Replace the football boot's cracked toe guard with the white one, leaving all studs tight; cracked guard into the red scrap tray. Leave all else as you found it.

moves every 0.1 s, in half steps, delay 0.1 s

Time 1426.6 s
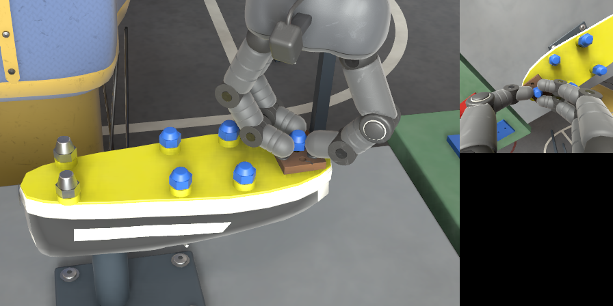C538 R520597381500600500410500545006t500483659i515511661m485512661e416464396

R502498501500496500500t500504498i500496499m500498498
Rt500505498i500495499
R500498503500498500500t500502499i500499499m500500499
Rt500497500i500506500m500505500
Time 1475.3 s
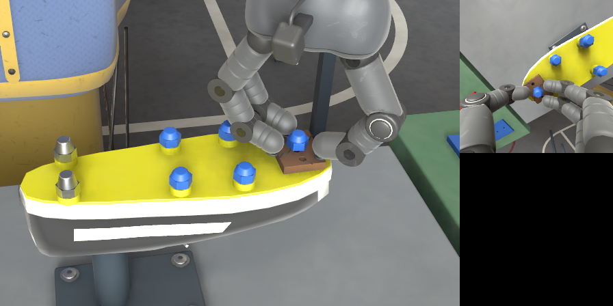C538 R521597381500600500410500544021t500478658i515521660m485521660e417463396

Ri500495500m500495500
Rt500504500i500495500m500495500
Ri500495500m500495500
Rt500503500i500495500m500495500
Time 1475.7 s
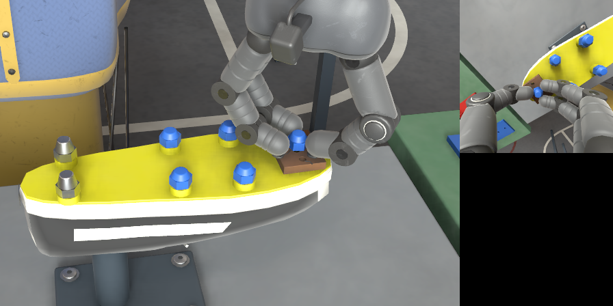C538 R521597381500600500410500544008t500484659i515514660m485514660e417464396

Rt500498500i500495500m500495500
Ri500495500m500495500
Ri500500499m500494500
Rt500503499i500499499m500499499
R503498500498498499500t500505498i500498498m500498497
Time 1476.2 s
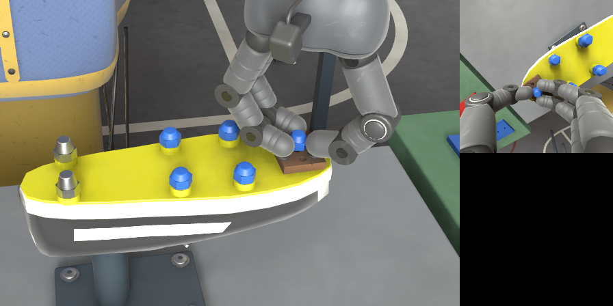C538 R520597381500600500410500544006t500482659i515510661m485511661e416464396

R503498500500496500500t500505498m500498497
R500498500t500502499i500500499m500500498
Rt500496500i500506500m500505500
Rt500493500i500509500m500508500
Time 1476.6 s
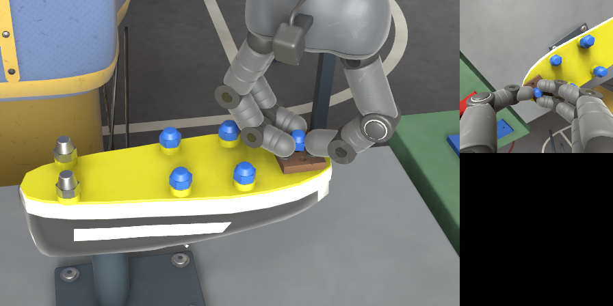C538 R521597381500600500410500543004t500485658i515511660m485512660e417464396

Rt500493501i500509501m500508500
Rm500507500
Rt500499500i500502500m500503500
hold
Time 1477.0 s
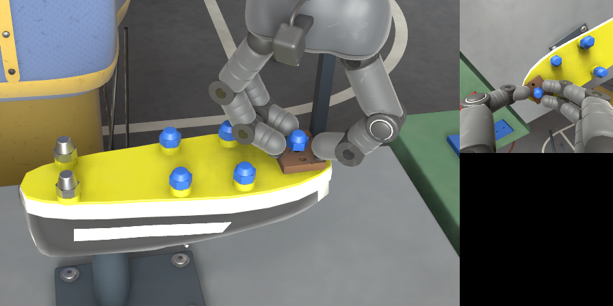C538 R521597380500600500410500543021t500478659i515520660m485521660e417463396

Rm500499500
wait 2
R499498504498502499500
R501498506498504499500t500504500i500496500m500496500
R499498504499504502500t500505500i500495500m500495500
Ri500495500m500495500
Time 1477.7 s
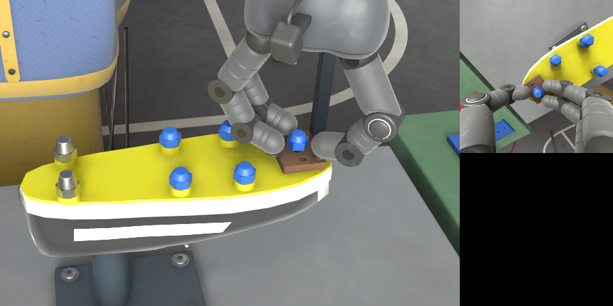C538 R521597381501600500410501544019t500479658i515520660m485520660e416463396

R500498503t500503500i500495500m500495500
Rt500503500i500495500m500495500
Rt500503500i500495500m500495500
Rt500499500i500495500m500495500
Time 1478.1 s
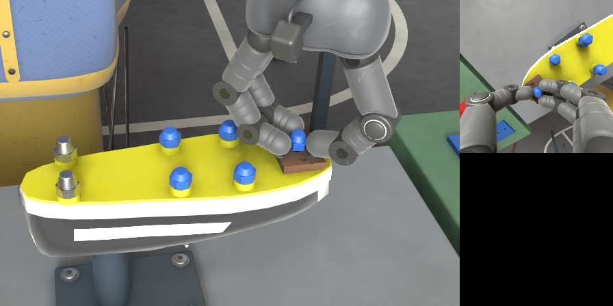C538 R521597381500600500411500545007t500484659i515513660m485513660e417463397

Rt500498500i500501500m500495500
Rt500501499i500499499m500499499
R500498503500498500500t500504498i500498498m500499498
R502498501500496500500t500505498i500497498
Rt500503499i500498499m500499499
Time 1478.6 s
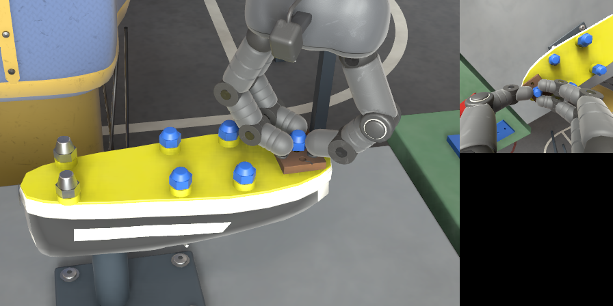C538 R520597381500600500410500544005t500484658i515511660m485511660e417463397

R500498503500498500500t500499500i500499500m500499500
Rt500498500i500501500m500500501
Rt500496500i500503500m500502500
Rt500496500i500504500m500504500
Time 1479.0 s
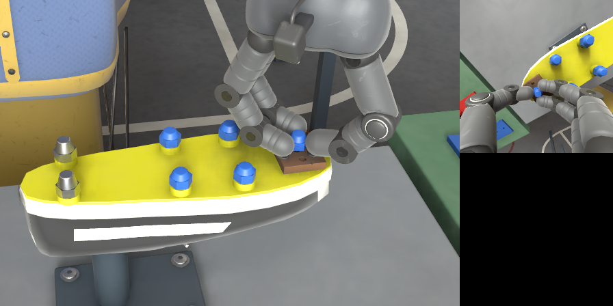C538 R521597381500600500410500543006t500484658i515512660m485511660e417463397

R499498502t500495500i500505500m500505500
Ri500508500m500509500
Ri500506500m500506500
hold
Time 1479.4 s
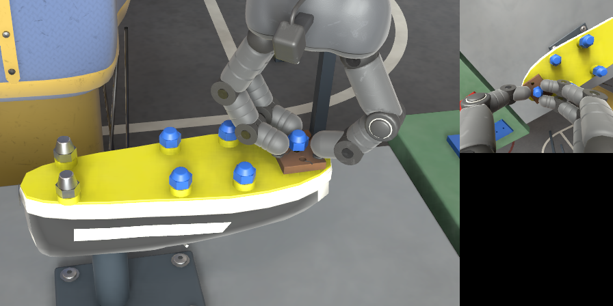C538 R521597381500600500410500543016t500478658i515517660m485517660e417463397

Ri500501500
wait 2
R500498503500502500500
R502498501500504500500t500505501i500496500m500495500
R500498500500504500500i500495500
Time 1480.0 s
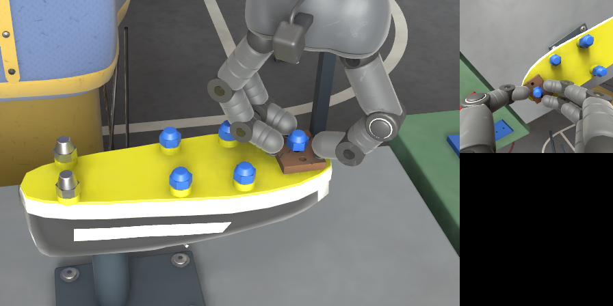C538 R521597381500600500410500543021t500478658i515521660m485520660e417464396

R499498502t500505500i500495500m500495500
Rt500504500i500495500m500494500
Rt500503500i500495500m500495500
Rt500503500i500495500m500494500
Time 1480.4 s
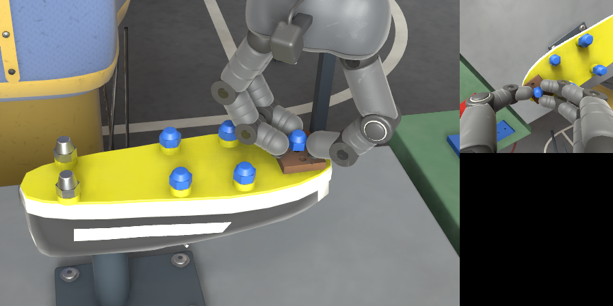C538 R521597381500600500411500545010t500483659i515516660m485515660e417464396

Rt500498500i500495500m500494500
Ri500495500m500494499
Rt500502498i500499499m500498498
R502500501498498499500t500505497i500499498m500498497
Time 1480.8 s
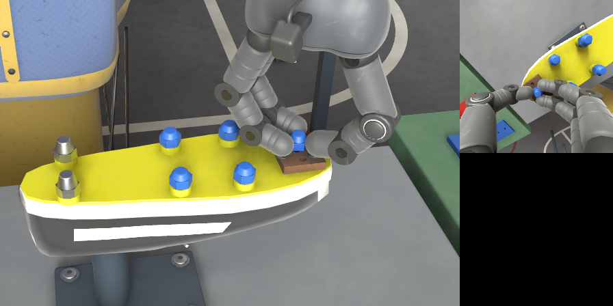C538 R520597381500600500411500545006t500483659i515511661m485510661e417464396

R502498501500496500500t500507497i500499498m500497497
Rt500504499m500497499
R500498503500498500500t500501500i500499500m500499500
Rt500497500i500500501m500500501
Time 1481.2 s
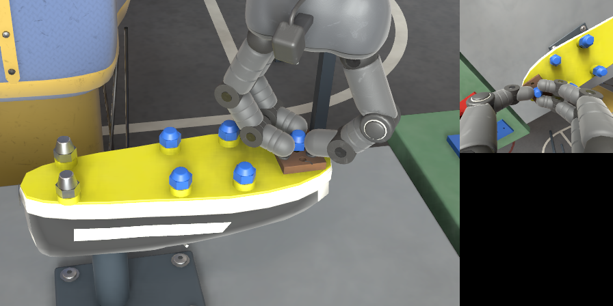C538 R521597381500600500410500543004t500485658i515511660m485511660e417463396

Rt500496500i500502500m500502500
Rt500495500i500503500m500503500
Rt500495500i500505500m500505500
Rt500496500i500510500m500510500
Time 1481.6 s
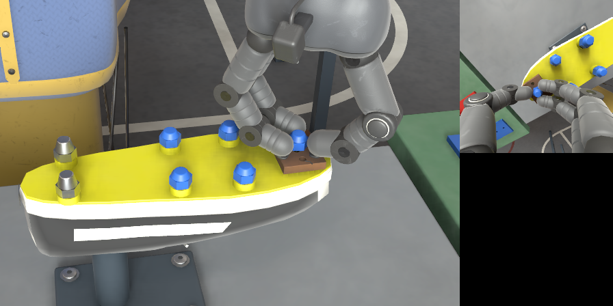C538 R521597381500600500409500542009t500481658i515513660m485512661e417463397

Rt500498500i500508500m500510499
Ri500504500m500509499
Rm500503500
Rm500499500
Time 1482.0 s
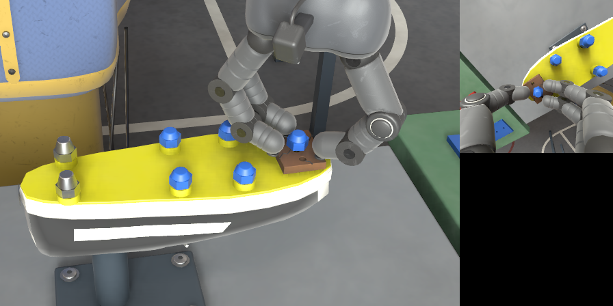C538 R521597381500600500409500542022t500477658i515521660m485522660e417463397

Rt500501500m500497500
R500496500500502500500
R500496500500504500500t500504500i500496500m500496500
R499498502500504500500t500504500i500495500m500495500
Rt500504500i500495500
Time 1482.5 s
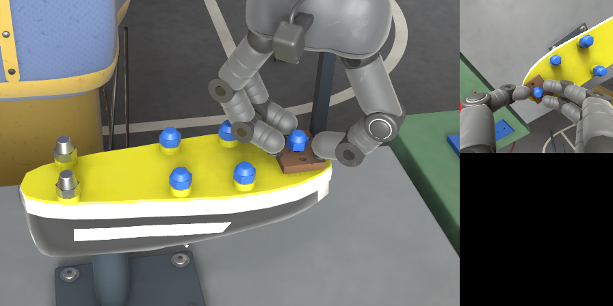C538 R521597380500600500410500544017t500480658i515519660m485520660e417464396

Rt500503500i500495500m500495500
Rt500503500i500495500m500495500
Rt500503500i500495500m500495500
Rt500504500i500495500m500495500
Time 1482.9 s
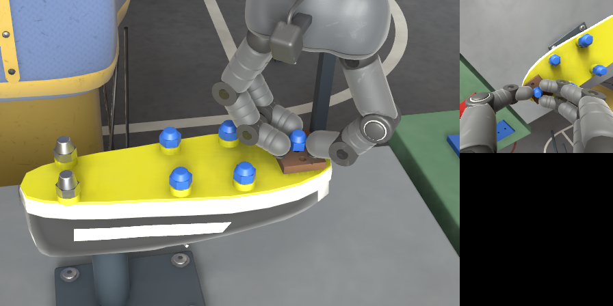C538 R521597381500600500410500545008t500484659i515513660m485514660e417464396

Rt500499500i500495500m500495500
Ri500500499m500495500
R499498502500498500500t500501499i500499499m500499499
R502498501t500504498i500498498m500499498
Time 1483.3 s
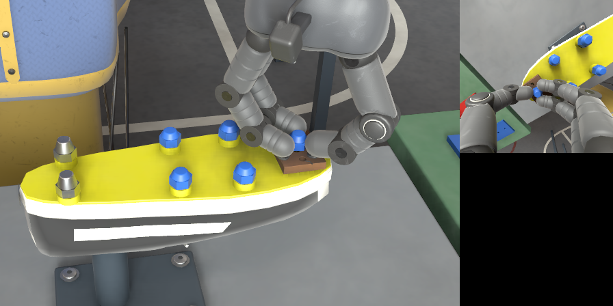C538 R520597381500600500410500544005t500483659i515510660m485511661e417464396

R502498501500498500500
R502498501500498500500t500501500i500499500m500499500
Rt500497501i500501501m500500501
R499498502t500496500i500502500m500501500
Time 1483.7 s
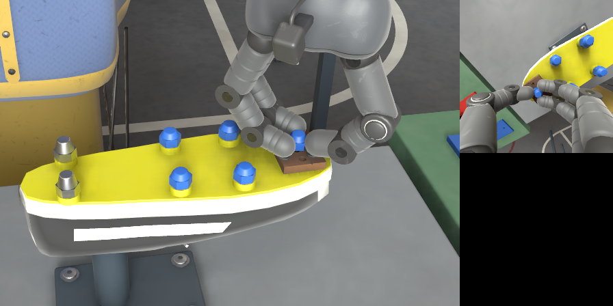C538 R521597381500600500410500543005t500484659i515511660m485512661e417464396

Rt500495500i500504500m500503500
Rt500495500i500505500m500504500
Rt500496500i500509500m500510500
Rt500498500m500509500
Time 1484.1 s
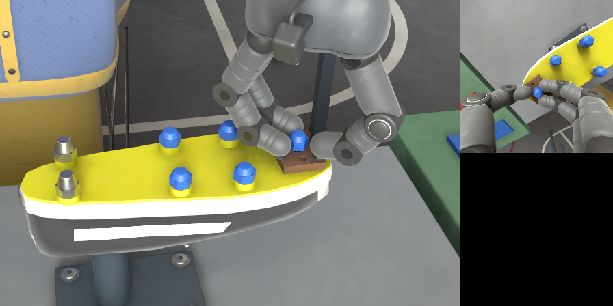C538 R521597380500600500410500543016t500478659i515516661m485517661e417464396

Ri500504500m500506500
Rm500501500
Rt500501500m500498500
hold
R500498503498502499500
Rt500504500i500495500m500495500
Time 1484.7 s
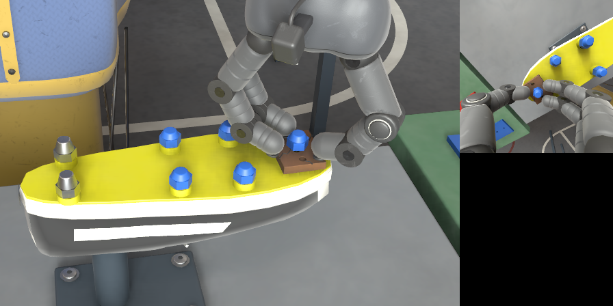C538 R521597380500600500410500543020t500478659i515520661m485521661e417464396

R500498503500502500500t500505500m500494500
R500498503i500494500
Rt500504500i500494500m500494500
Rt500503500i500494500m500494500
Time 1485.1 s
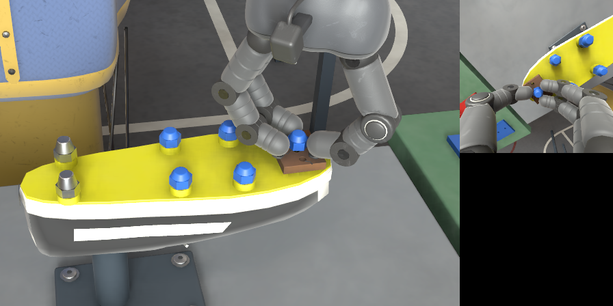C538 R521597381500600500410500544010t500483659i515515661m485515661e417464396

Rt500503500i500494500m500494500
Rt500499499i500499499m500494499
Rt500501498i500499498m500498498
Rt500503498i500498498m500498498
R502498501500498500500t500505497i500496498m500497497
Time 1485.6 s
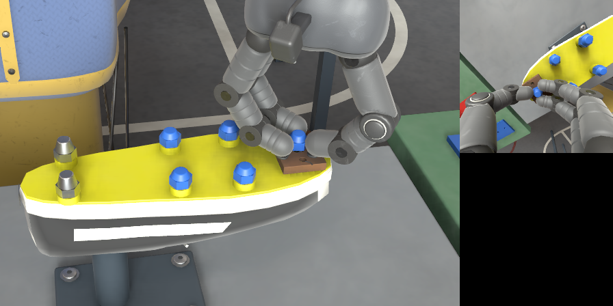C538 R521597381500600500410500544005t500484658i515511660m485511660e417464396

Rt500503499i500498499m500498499
R500496503500498500500i500498499
Rt500501500i500499500m500499500
Rt500499500i500501500m500501500
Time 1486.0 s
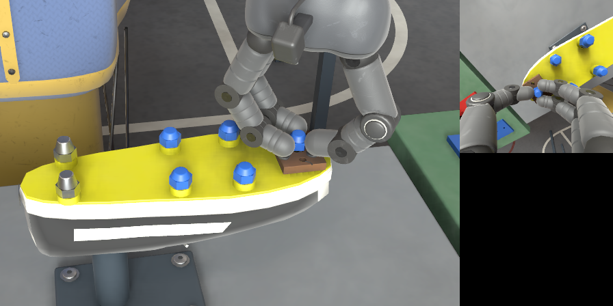C538 R521597381500600500410500543004t500485658i515511660m485511661e417464396

Rt500497500i500502500m500502500
Rt500496500i500504500m500504500
R499498502t500495500i500505500m500505500
Rt500496500i500509499m500509499
Ri500506499m500506499
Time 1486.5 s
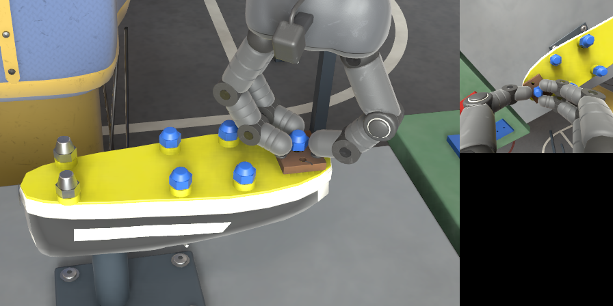C538 R521597381500600500410500543012t500481659i515515660m485515661e416464396

Ri500504500
hold
hold
R500498503500502500500
R500498503500504500500t500505500i500496500m500496500
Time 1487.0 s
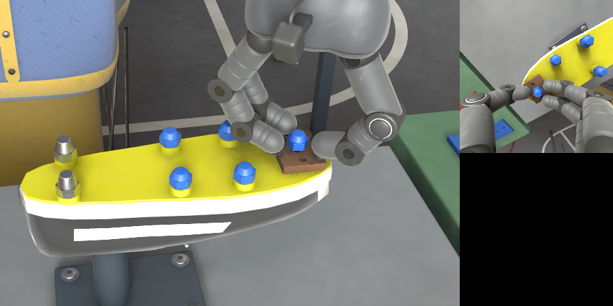C538 R521597381500600500410500543021t500478658i515521660m485521660e417464396

Rt500506500i500495500m500495500
Ri500495500
Rt500504500i500495500m500495500
Ri500495500m500495500
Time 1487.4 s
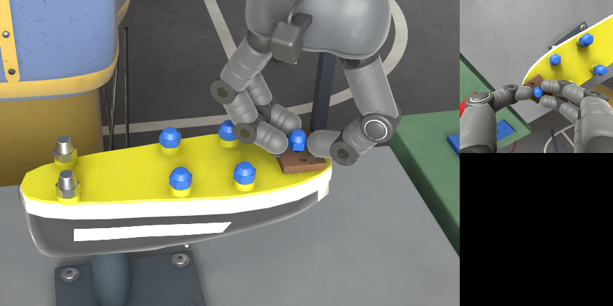C538 R521597381500600500410500545011t500483658i515517660m485517660e416464396

Rt500498500i500495500m500495500
Ri500495500m500495500
Ri500501500m500495500
Ri500501500m500495500
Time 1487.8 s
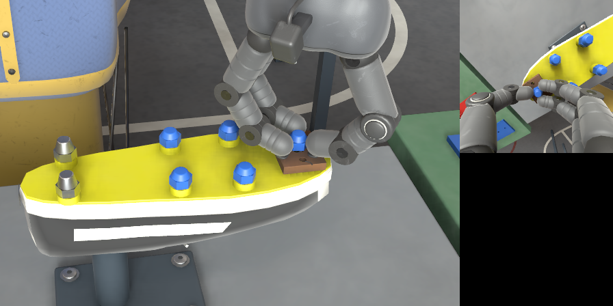C538 R521597381500600500410500544007t500482659i515512661m485511660e416464396

R502498501500498500500t500502499i500498499m500499499
Rt500504498i500496498m500498498
R500498500500498500500t500505498i500495498
Rt500501499i500499498m500501498
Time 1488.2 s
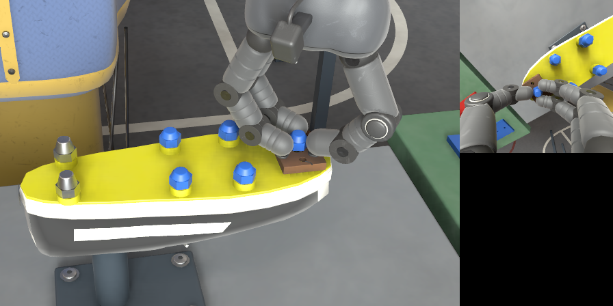C538 R521597381500600500410500544005t500484658i515512660m485511660e416464396

Rt500497501i500505500m500506500
Rt500494501i500509500m500509500
Rt500494501i500509501m500509501
hold
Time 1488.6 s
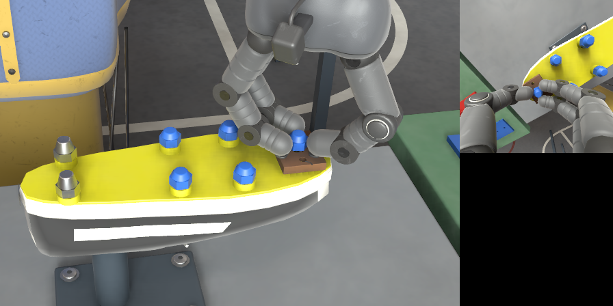C538 R521597381500600500410500543014t500481658i515517660m485517660e416464396

Ri500502500
hold
hold
Rm500500499
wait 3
R499500504499502502500t500504500i500496500m500496500
Rt500505500i500495500
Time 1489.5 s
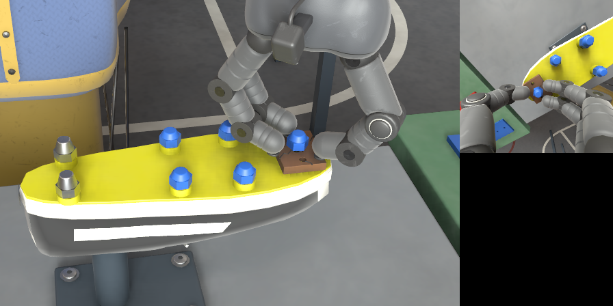C538 R521597381500600500410500543021t500478659i515520660m485521660e416464396

R500498503498502499500t500505500i500495500m500496500
Rt500504500i500495500m500495500
Rt500503500i500495500
R500498503t500503500i500495500m500495500
